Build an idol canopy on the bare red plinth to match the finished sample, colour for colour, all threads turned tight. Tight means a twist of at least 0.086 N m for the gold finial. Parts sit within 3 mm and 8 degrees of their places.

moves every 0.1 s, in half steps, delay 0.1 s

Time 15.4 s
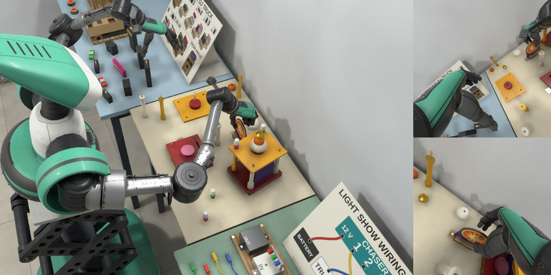C550 R531792509500600499592501540031t515523625i524569626m506569625r490540566l478539559e487748416 L457743554499600500408499461096t515512623i521394624m504394625r487393622l472396602e370738578

R498498499t500504500
Rt500503499i499496499m500496499r500500499
Rt500502500i500496500m500497500r499500500
R500500500t500505500i500494500m500495500
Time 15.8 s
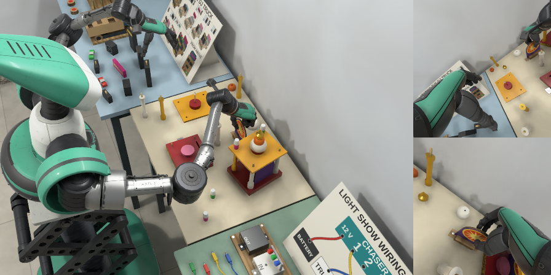C550 R531793509500600499592500540020t515529624i524564626m506564625r490540566l478539559e487748416 L457743554499600500408499461096t515512623i521394624m504394625r487393622l472396602e370738578

Rm500496500
Rt500505500i500494500m500495500
Rt500505500i500494500m500495500r501500500
Rt500505500i500494500m500495500
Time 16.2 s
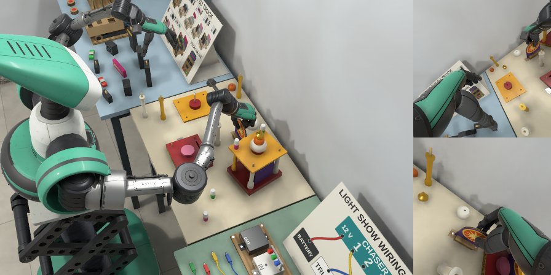C550 R531793509500600499592500540010t515533624i524558626m506559625r489540566l478539559e487748416 L457743554499600500408499461096t515512623i521394624m504394625r487393622l472396602e370738578

Rt500505500i500494500m500495500
Rt500505500m500495500
Rt500503499i499497499m500499500
Rt501507497i498495498m499498498r500500498l500501499
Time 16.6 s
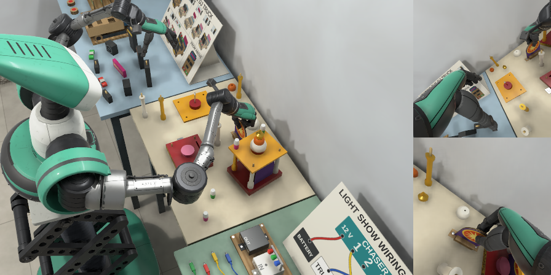C550 R531793509500600499592500540001t515537625i524553627m507554626r490540566l478539559e487748416 L457743554499600500408499461096t515512623i521394624m504394625r487393622l472396602e370738578

R500496500t501510496i498495497r500500497l501501497
R500478500t501513496i499496498m500496498e501498503
R500452500r500500497
R498426499496500499500t501512497r500500497l500500498
